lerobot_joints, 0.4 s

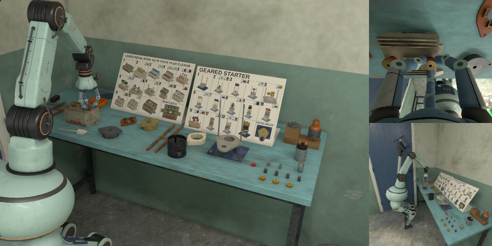R joints -16 13 110 -4 47 138, 404 119 93, -1 0 -100, -48 -88 1, 20, tips 0 -18 146, 16 8 146, -16 9 146. Torso joints 181. Base. Camera -837 -961 783, 81 38 -44, 43 -90 1
{"j1.pos": -16.2, "j2.pos": 12.9, "j3.pos": 110.2, "j4.pos": -4.3, "j5.pos": 47.0, "j6.pos": 137.7, "grip.pos": 14, "thumb_x.pos": 0.0, "thumb_y.pos": -17.6, "thumb_z.pos": 145.8, "index_x.pos": 15.6, "index_y.pos": 7.7, "index_z.pos": 145.7, "middle_x.pos": -15.8, "middle_y.pos": 9.2, "middle_z.pos": 146.1, "t1.pos": 180.8, "forward.pos": 0.0, "left.pos": 0.0, "turn_left.pos": 0.0}

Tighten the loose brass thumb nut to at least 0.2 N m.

{"j1.pos": -16.1, "j2.pos": 12.7, "j3.pos": 110.4, "j4.pos": -4.0, "j5.pos": 47.0, "j6.pos": 160.8, "grip.pos": 15, "thumb_x.pos": 0.0, "thumb_y.pos": -19.7, "thumb_z.pos": 145.8, "index_x.pos": 17.8, "index_y.pos": 8.9, "index_z.pos": 145.9, "middle_x.pos": -17.9, "middle_y.pos": 10.4, "middle_z.pos": 146.2, "t1.pos": 180.9, "forward.pos": 0.1, "left.pos": 0.0, "turn_left.pos": 0.0}
